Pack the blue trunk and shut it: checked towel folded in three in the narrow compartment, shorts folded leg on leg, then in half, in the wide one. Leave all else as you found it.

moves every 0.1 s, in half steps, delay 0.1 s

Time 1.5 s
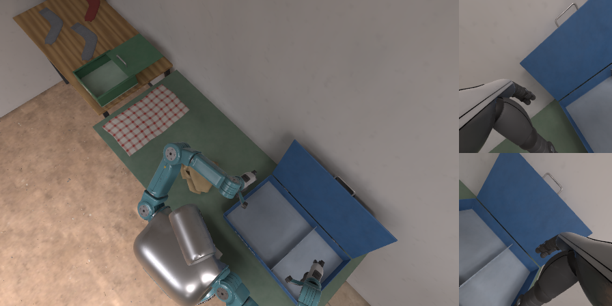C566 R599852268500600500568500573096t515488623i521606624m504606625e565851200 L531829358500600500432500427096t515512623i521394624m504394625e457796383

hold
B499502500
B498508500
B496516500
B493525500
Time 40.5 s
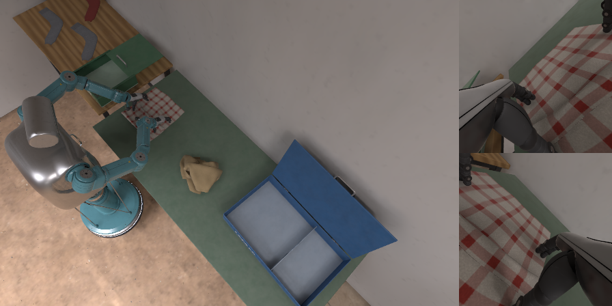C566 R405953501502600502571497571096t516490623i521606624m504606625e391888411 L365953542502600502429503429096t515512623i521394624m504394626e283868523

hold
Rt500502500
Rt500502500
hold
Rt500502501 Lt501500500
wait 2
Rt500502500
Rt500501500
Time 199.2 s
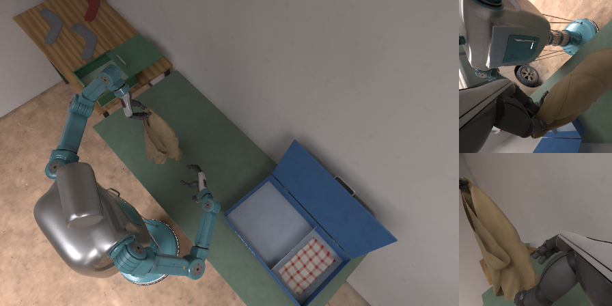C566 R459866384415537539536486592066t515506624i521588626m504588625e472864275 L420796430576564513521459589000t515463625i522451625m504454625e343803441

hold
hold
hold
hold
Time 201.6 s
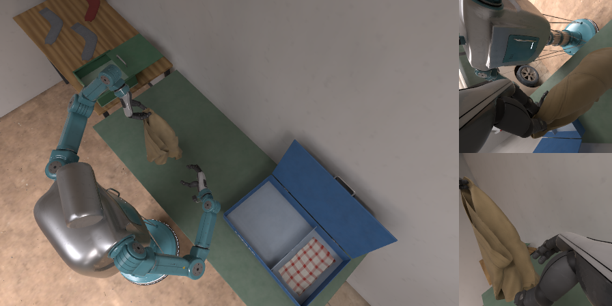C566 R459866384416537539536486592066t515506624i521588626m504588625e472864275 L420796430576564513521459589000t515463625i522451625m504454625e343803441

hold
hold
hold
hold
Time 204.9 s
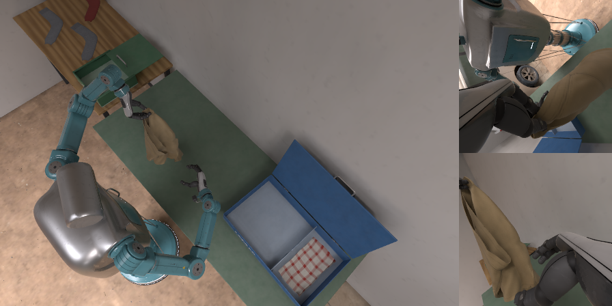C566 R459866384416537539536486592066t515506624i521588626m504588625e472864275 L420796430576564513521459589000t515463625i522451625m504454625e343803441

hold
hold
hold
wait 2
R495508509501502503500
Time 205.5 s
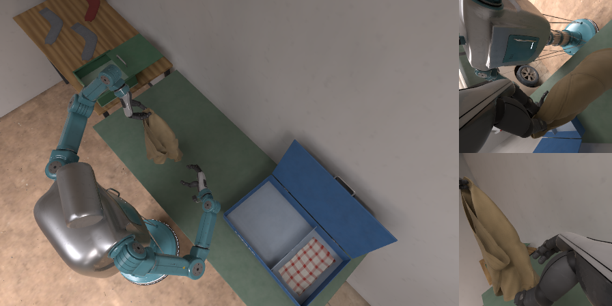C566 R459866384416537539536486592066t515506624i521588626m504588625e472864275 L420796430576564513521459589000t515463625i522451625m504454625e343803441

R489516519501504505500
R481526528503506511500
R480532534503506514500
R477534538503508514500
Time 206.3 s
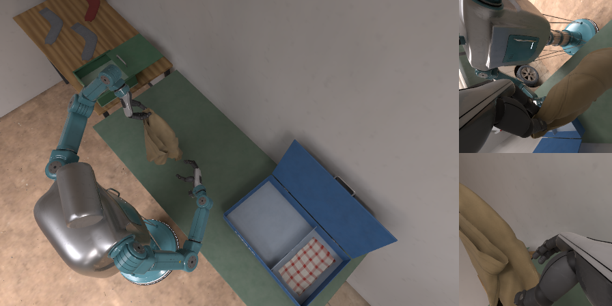C566 R452877397415522547546489588066t515506624i521588626m504588625e461874285 L420796430576564513521459589000t515463625i522451625m504454625e343803441

R481528533503508511500
R485522526501506510500
R490516517500504507500
R495508509
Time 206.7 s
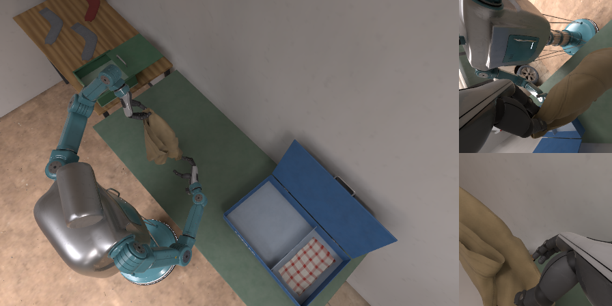C566 R448882404415514551551491586066t515506624i521588626m504588625e455877290 L420796430576564513521459589000t515463625i522451625m504454625e343803441

hold
R500500500
hold
hold
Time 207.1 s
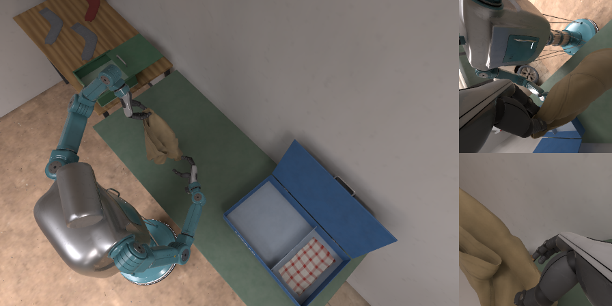C566 R448883404416514552551492585066t515506624i521588626m504588625e454877291 L420796430576564513521459589000t515463625i522451625m504454625e343803441

hold
hold
hold
hold
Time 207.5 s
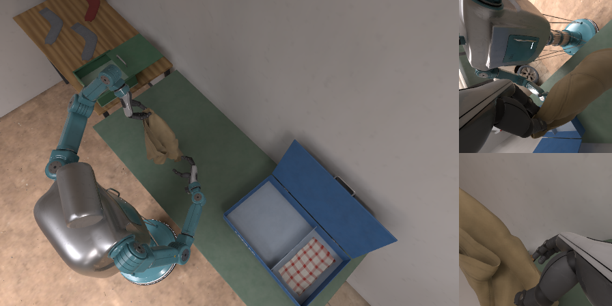C566 R448883404416514552551492585066t515506624i521588626m504588625e454877291 L420796430576564513521459589000t515463625i522451625m504454625e343803441

hold
hold
hold
hold
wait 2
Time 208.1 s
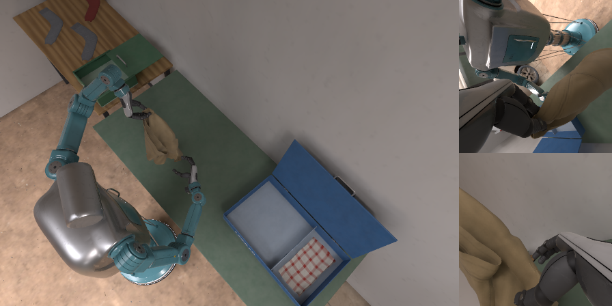C566 R448883404416514552551492585066t515506624i521588626m504588625e454877291 L420796430576564513521459589000t515463625i522451625m504454625e343803441

hold
hold
hold
hold
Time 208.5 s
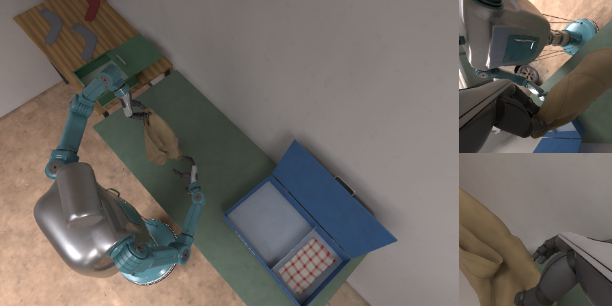C566 R448883404416514552551492585066t515506624i521588626m504588625e454877291 L420796430576564513521459589000t515463625i522451625m504454625e343803441

hold
hold
hold
R500494504500498500500
R500486512502494501500
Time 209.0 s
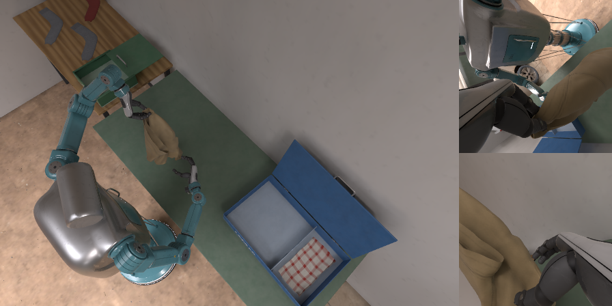C566 R448883405415514551551492586066t515506624i521588626m504588625e455877291 L420796430576564513521459589000t515463625i522451625m504454625e343803441

R499478518503490499500
R497474521503488499500e518480532
R494470522502486501500e517478534
R492472521502486501500
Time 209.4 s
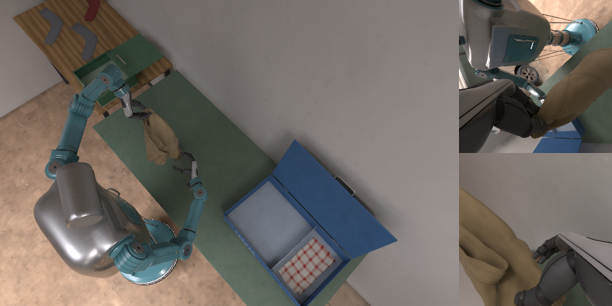C566 R447877409411513544543490590066t515506624i521588626m504588625e457873298 L420796430576564513521459589000t515463625i522451625m504454625e343803441

R489472522502486501500
R487474522502486501500
R484478523503488502500
R481482524503488502500
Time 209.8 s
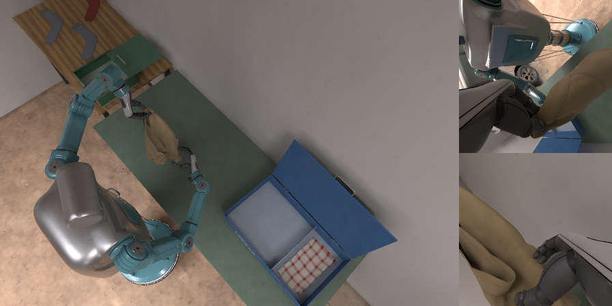C566 R444872413407511535534489593066t515506624i521588626m504588625e458870306 L420796430576564513521459589000t515463625i522451625m504454625e343803441

R477488523502488501500
R473492521503490499500
R469498517502492501500
R467500513502492501500
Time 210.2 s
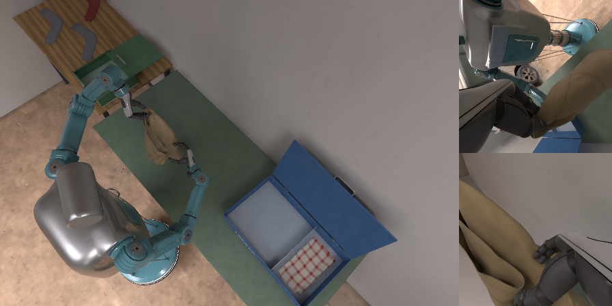C566 R439870417405510528527487596066t515506624i521588626m504588625e456868313 L420796430576564513521459589000t515463625i522451625m504454625e343803441

R465500507502494501500
R466500503502496501500
R465502500
R468500499500498500500
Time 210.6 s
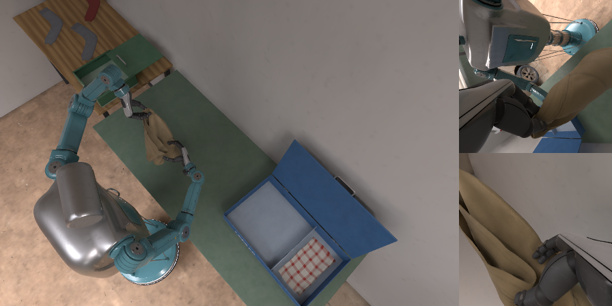C566 R431870418404509525524487596066t515506624i521588626m504588625e453869314 L420796430576564513521459589000t515463625i522451625m504454625e343803441

R477500500
R484500500502498501500
R491500499
R496500500500500500500
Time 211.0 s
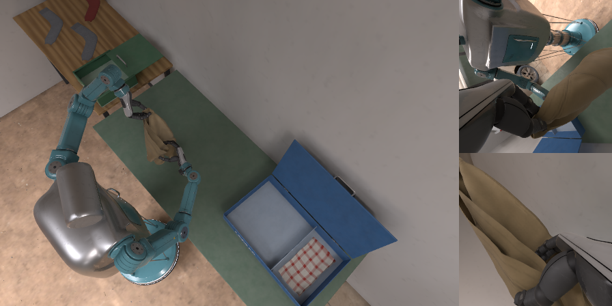C566 R427870419403508524522486596066t515506624i521588626m504588625e452870314 L420796430576564513521459589000t515463625i522451625m504454625e343803441

R500500500
hold
hold
hold
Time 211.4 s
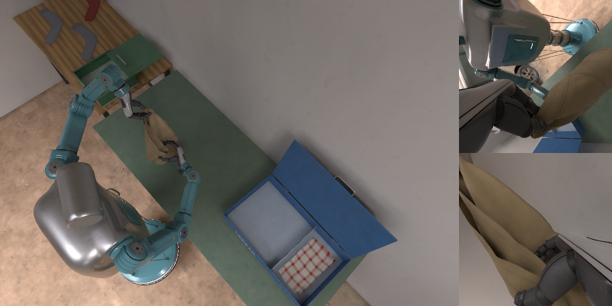C566 R427870419403509524523486596066t515506624i521588626m504588625e452870314 L420796430576564513521459589000t515463625i522451625m504454625e343803441

hold
hold
hold
hold
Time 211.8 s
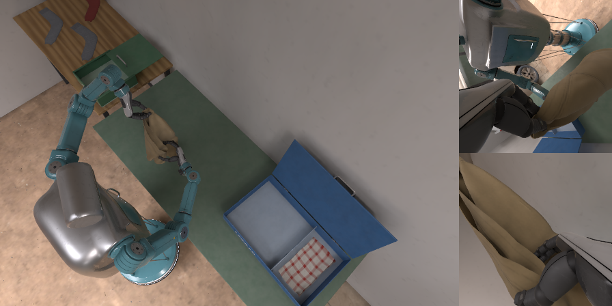C566 R427870419403509524523486596066t515506624i521588626m504588625e452870314 L420796430576564513521459589000t515463625i522451625m504454625e343803441

hold
hold
hold
hold
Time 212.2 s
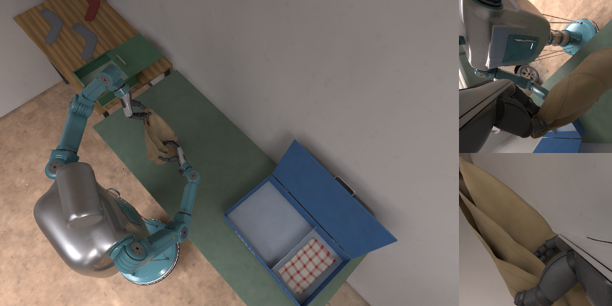C566 R427870419403509524523486596066t515506624i521588626m504588625e452870314 L420796430576564513521459589000t515463625i522451625m504454625e343803441

hold
hold
hold
hold
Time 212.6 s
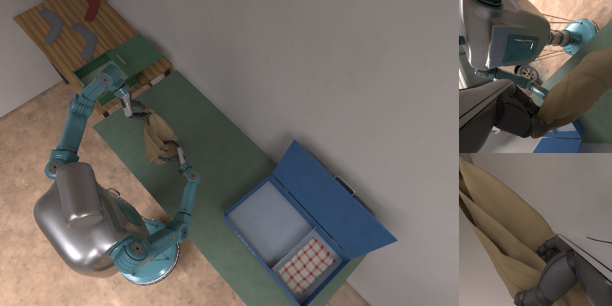C566 R427870419403509524523486596066t515506624i521588626m504588625e452870314 L420796430576564513521459589000t515463625i522451625m504454625e343803441

hold
hold
hold
hold
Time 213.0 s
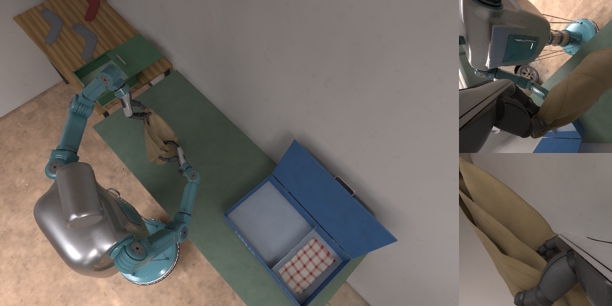C566 R427870419403509524523486596066t515506624i521588626m504588625e452870314 L420796430576564513521459589000t515463625i522451625m504454625e343803441

hold
hold
hold
hold
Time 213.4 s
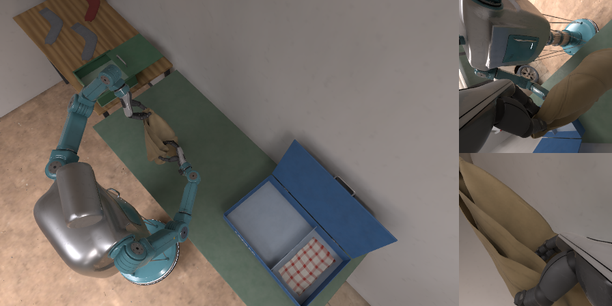C566 R427870419403509524523486596066t515506624i521588626m504588625e452870314 L420796430576564513521459589000t515463625i522451625m504454625e343803441

hold
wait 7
Rt500503500m500498500
Rt500506500i500496500m500495500
hold
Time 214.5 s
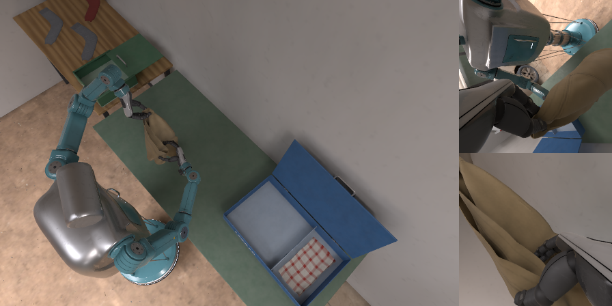C566 R427870419403509524523486596063t516508624i521587626m504586625e452870314 L420796430576564513521459589000t515463625i522451625m504454625e343803441

Rt500505500m500495500
Rt500504500i500496500m500495500
Rt500504500i500496500m500495500
Rt499504500i500495500m500495500
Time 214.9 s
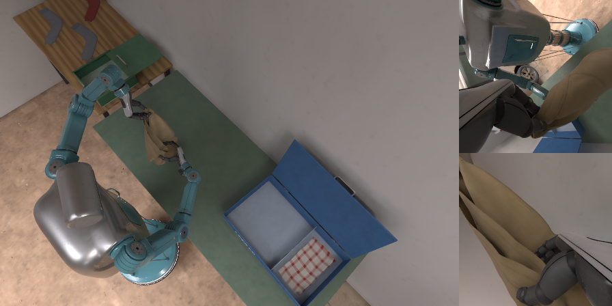C566 R427870419403509524523486596052t516514624i521582626m504580625e452870314 L420796430576564513521459589000t515463625i522451625m504454625e343803441

Rt499504500i500495500m500495500
Rt500504500i500495500m500495500
Rt500504500i500495500m500496500
Rt500504500i500494500m500496500
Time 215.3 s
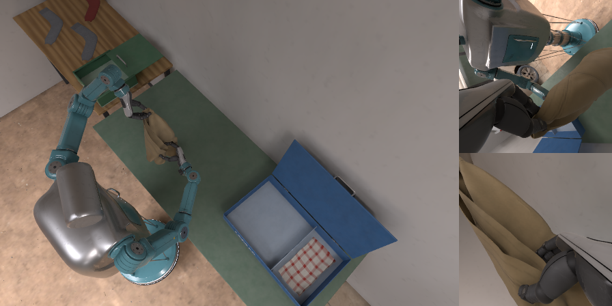C566 R427870419403509524523486596041t515518624i521576626m504574625e452870314 L420796430576564513521459589000t515463625i522451625m504454625e343803441

Rt500504500i500494500m500496500
Rt500504500i500494500m500496500
Rt500504500i500494500m500496500
Rt500504500i500494500m500496500
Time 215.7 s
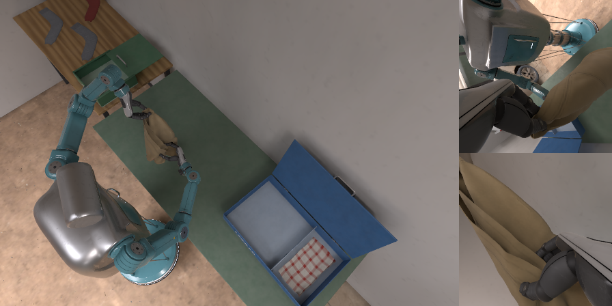C566 R427870419403509524523486596031t515522624i521569626m504569625e452870314 L420796430576564513521459589000t515463625i522451625m504454625e343803441

Rt500504500i500494500m500496500
Rt500504500i500494500m500496500
Rt500504500i500494499m500496500
Rt500504500i500494499m500496500
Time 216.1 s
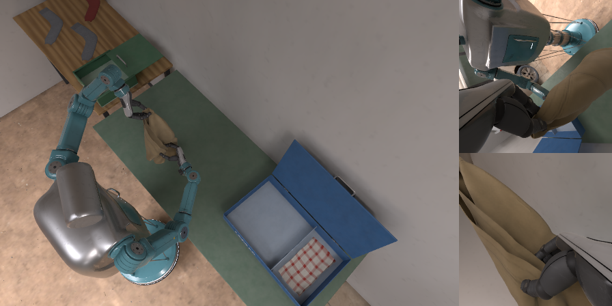C566 R427870419403509524523486596021t515527624i521561626m504564625e452870314 L420796430576564513521459589000t515463625i522451625m504454625e343803441

Rt500505500i500494500m500496500
Rt500505500m500496500
Rt500505500i500496500m500496500
Rt500505500i500494500m500496500
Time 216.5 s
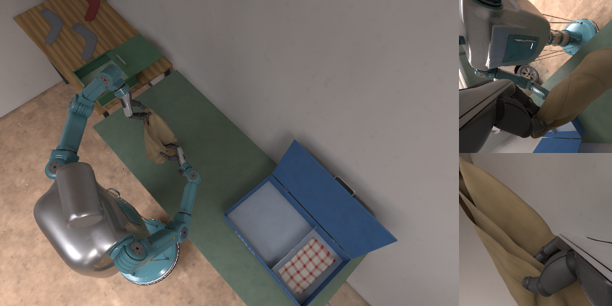C566 R427870419403509524523486596010t516532624i521556626m504560625e452870314 L420796430576564513521459589000t515463625i522451625m504454625e343803441

Rt500505500i500494500m500495500
Rt500505500i500494499m500495500
Rt500505500i500494498m500495500
Rt500506499m500495500
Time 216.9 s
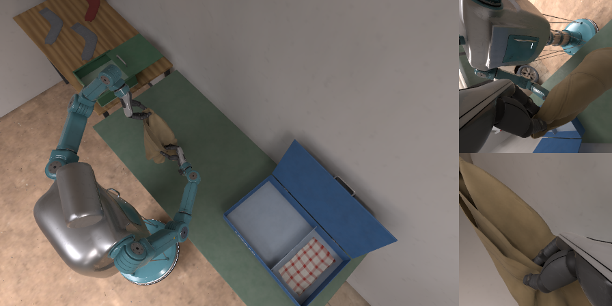C566 R427870419403509524523486596002t515535625i521551626m504554625e452870314 L420796430576564513521459589000t515463625i522451625m504454625e343803441

Rt500508499m500495500
Rt500503499i500499500m500495500
Rt500506498i500497499m500498499
Rt501519493i499488495m501495497
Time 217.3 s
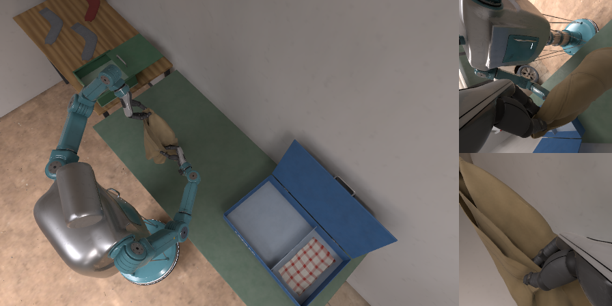C566 R427870419403509524523486596000t515536625i522552626m504550626e452870314 L420796430576564513521459589000t515463625i522451625m504454625e343803441

Rt503530488i498481491m501492495
Rt504535484i497477489m501490494
hold
hold
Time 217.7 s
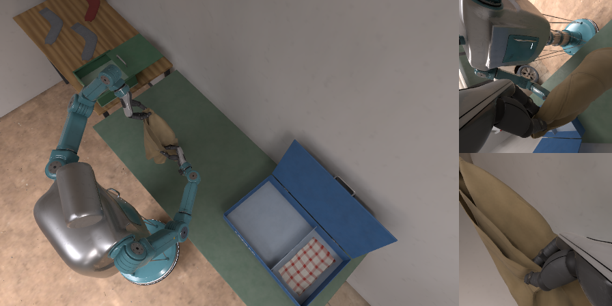C566 R427870419403509524523486596000t515537625i521551626m505550625e452870314 L420796430576564513521459589000t515463625i522451625m504454625e343803441

hold
hold
hold
hold
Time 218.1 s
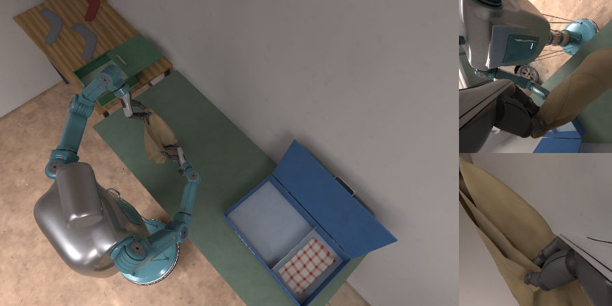C566 R427870419403509524523486596000t515537625i521551626m505550625e452870314 L420796430576564513521459589000t515463625i522451625m504454625e343803441

hold
hold
hold
hold
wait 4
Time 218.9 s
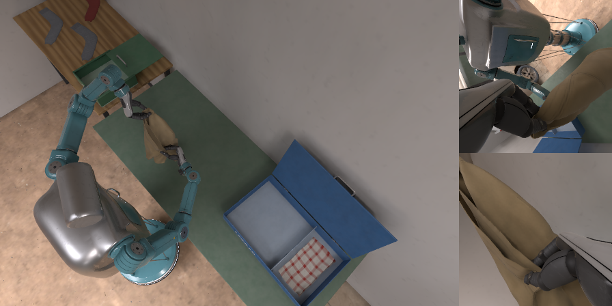C566 R427870419403509524523486596000t515537625i521551626m505550625e452870314 L420796430576564513521459589000t515463625i522451625m504454625e343803441

hold
hold
hold
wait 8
R505494496499502497500 L498498503499494502500
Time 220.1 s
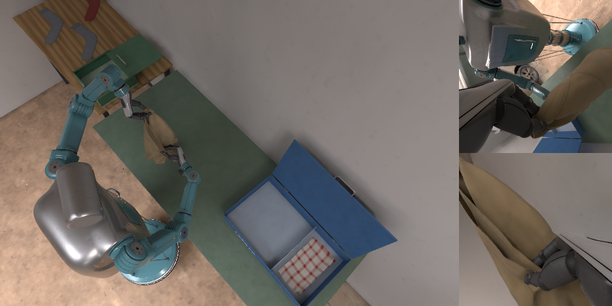C566 R427870419403509524523486596000t515537625i521551626m505550625e452870314 L420796430576564513521459589000t515463625i522451625m504454625e343803441

R510488494500504493500 L497498510496486502500
R516484493500504488500 L495498513492478505500
R520480491499506486500 L494500515491472507500
R521476489499508486500e538488476 L494500515489470507500
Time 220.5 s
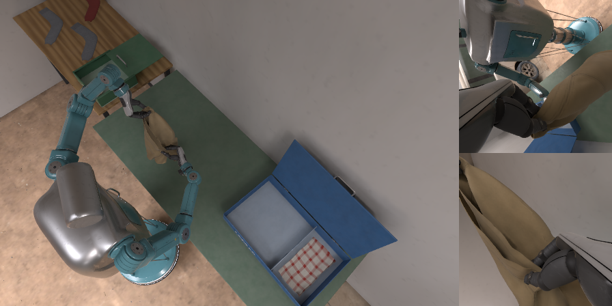C566 R430868417405515526524485596000t515537625i521551626m505550625e456869311 L419796433572567519511463592000t515463625i522451625m504454625e341802441

R521476489498508487500 L494500515490470506500
R521476492497506486500 L494500518488470505500
R520476491498506485500 L494500518488470505500
R520476491498508485500 L494500518488470505500
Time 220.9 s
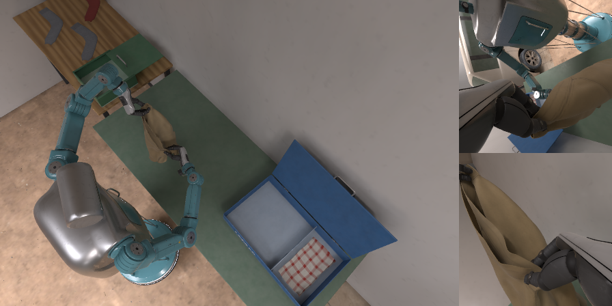C566 R434863416408525531528484595000t515537625i521551626m505550625e464865307 L417797437564572528491471595000t515463625i522451625m504454625e339802441

R520478491497508486500 L495500516488470505500e484494500
R518478492497508486500 L496498514488470505500
R517478494498508485500 L496498514486470503500
R516478493498508485500 L496502514487470502500
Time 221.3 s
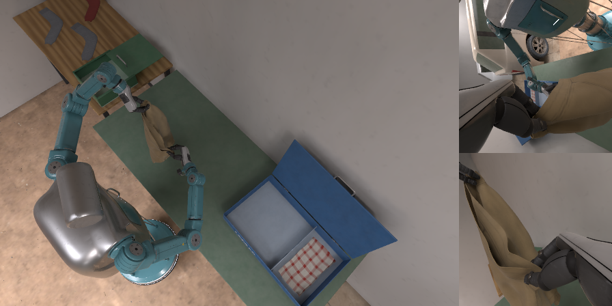C566 R439859414414536536532483593000t515537625i521551626m505550625e470861303 L416797440554577535471479593000t515463625i522451625m504454625e336801441

R517476491497508486500 L495502516486470501500
R517478491497508486500 L495500516486472501500
R516478493497508486500 L496500514486472501500
R515480495497508486500 L497502512484472500500
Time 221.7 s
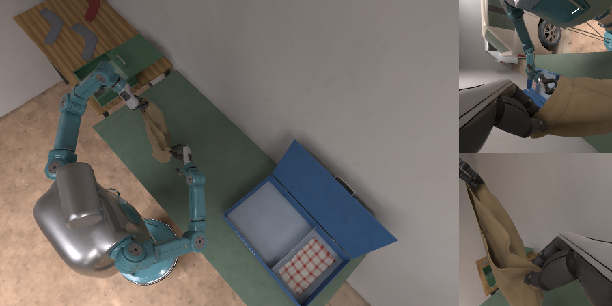C566 R442854412421546540536482592000t515537625i521551626m505550625e475855301 L415797444545581537451488586000t515463625i522451625m504454625e334802441

R513480494497508486500 L497502512485472498500
R513478494497508486500 L496502514485472498500
R513476494497508486500 L495500513484472495500
R515478495495508485500 L495502513486472496500
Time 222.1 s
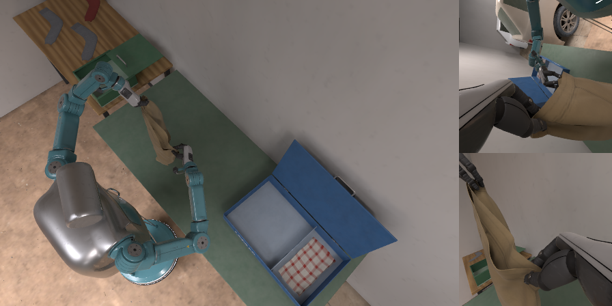C566 R446850411428555543539481590000t515537625i521551626m505550625e479851300 L414798447538585536434498575000t515463625i522451625m504454625e331803442

R514478497495510485500e516474500 L497502512486470496500
R512478495495510485500 L500504512486470496500
R512476495495510485500 L497504512489470496500e476500497
R512474495495510485500 L497504512489470496500
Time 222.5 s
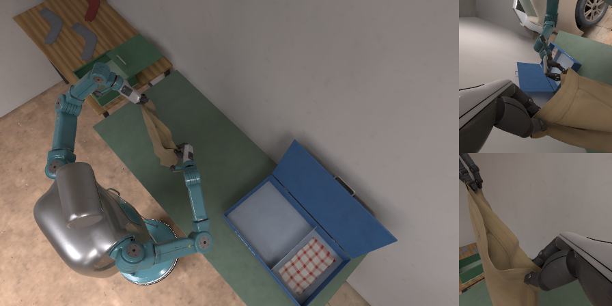C566 R449846411438564546543480588000t515537625i521551626m505550625e482846300 L414799450533588535419507559000t515463625i522451625m504454625e327804441

R512474495495512485500 L497502512489470496500
R513476498493512484500 L500504512489470496500
R513474498493510484500 L500506512489470496500
R511474497493510484500 L498506511490470494500
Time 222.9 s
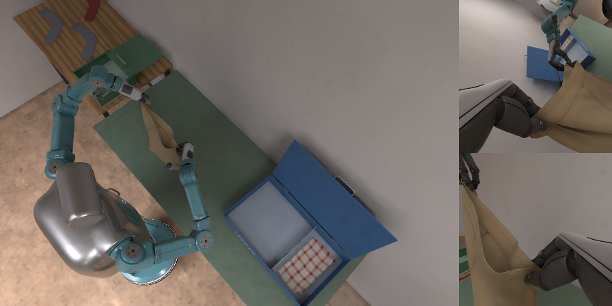C566 R452841410449572547548478585000t515537625i521551626m505550625e483841302 L413800452528590534409514538000t515463625i522451625m504454625e324804441

R509474496491512483500 L498506511491470495500
R508472498492512482500 L498506511491470495500
R510472499492512482500 L498508511491470495500
R512472500491512483500 L501508510491470495500
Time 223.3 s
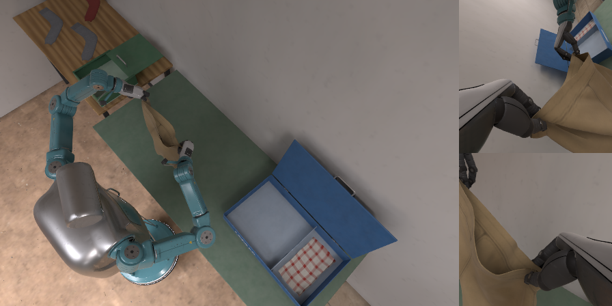C566 R455835409463580547553477582000t515537625i521551626m505550625e484835306 L413802455524591534403520516000t515463625i522451625m504454625e321805441

R509472501490514485500 L501508510491470495500
R509472501490514485500 L501508510491468495500
R509470501490512485500 L499508509494468494500
R511470502490512485500 L502508508494470494500
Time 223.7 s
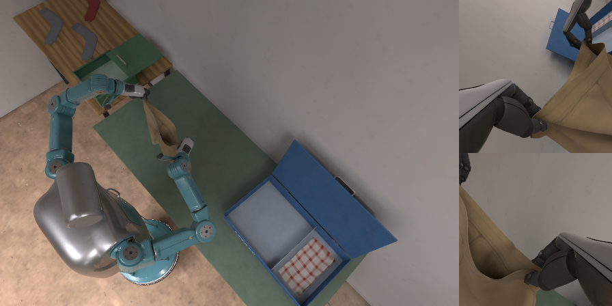C566 R457830409477587544558476578000t514537625i521551626m505550625e484827312 L413804457520592533403524492000t515463625i522451625m504454625e321805441

R509470501490512485500 L502508508493470496500
R509470501489514484500 L502510508495468497500
R510468503489514484500 L502508508495468497500
R510468503488512486500 L501510510495468497500e509494501
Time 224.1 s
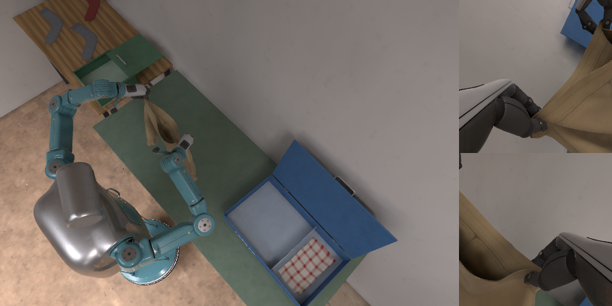C566 R460824410491592538562475574000t514537625i521551626m505550625e483818318 L413806459515593533408526469000t515463625i522451625m504454625e323805441

R510468503488512486500 L502510508497470498500e513492501
R508468502489512484500 L503510507497470498500e518492501
R508468502489512484500 L505510508497470498500
R508470502489512487500e483454520 L504510509497470498500
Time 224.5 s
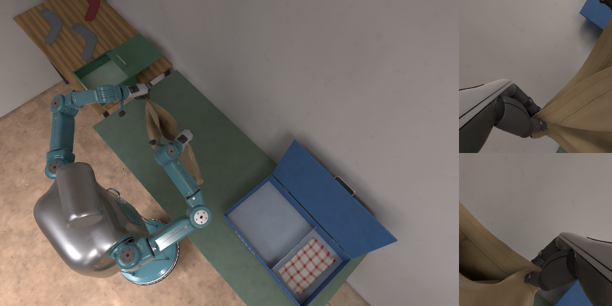C566 R463817410504595530566475571000t514537625i521551626m505550625e479809323 L413809461509594533418526448000t515462625i522451625m504454625e326804441

R507472504491512488500e485448514 L502510508497472498500e515498502
R507478504492508490500e488454509 L501508505498480499500e521500501
R503484502492506493500e490466506 L502506501500486500500e513502501
R503492499m500489494e495480501
